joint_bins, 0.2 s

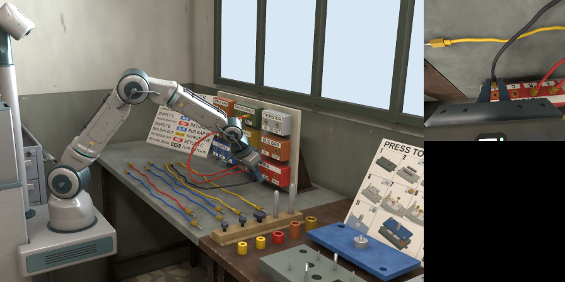R joints 36 31 15 92 12 29 -34, 666 -227 72, 53 1 -85, 0 100 1, 15. Torso joints 380. Base. Camera -266 -1459 611, 50 83 -25, 86 -51 0

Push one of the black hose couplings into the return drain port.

123 134 125 116 125 133 132 0 128 128 128 128
